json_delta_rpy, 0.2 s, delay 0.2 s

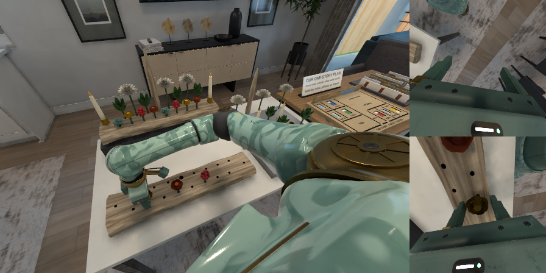R 425 -76 71, 0 1 -100, -94 35 0, 56. L 326 424 309, 0 0 -100, 0 100 0, 110. Base. Head -43 44. Camera 106 -56 607, 52 -49 -70, -68 -73 0

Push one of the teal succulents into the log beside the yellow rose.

{"right": {"position": {"x": -5.9, "y": -12.7, "z": 30.7}}}
